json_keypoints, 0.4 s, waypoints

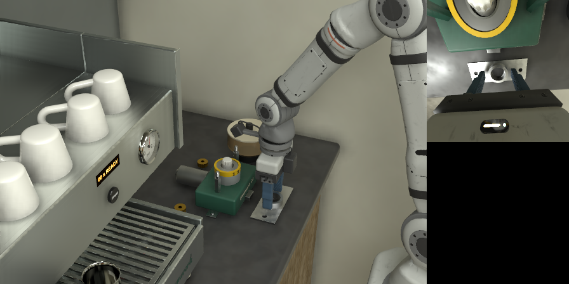R 410 -151 26, 0 0 -100, -2 -100 0, 58. Base. Camera 121 906 864, 32 -78 -54, -93 -37 0
{"arm": {"points": [410.3, -150.9, 145.8, 410.4, -111.8, 25.8, 409.1, -189.8, 25.8]}, "base": [0.0, 0.0, 0.000]}

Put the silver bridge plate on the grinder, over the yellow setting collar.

{"arm": {"points": [409.8, -150.8, 140.1, 409.9, -122.8, 20.1, 408.9, -178.8, 20.1]}, "base": [-0.1, 0.0, 0.000]}
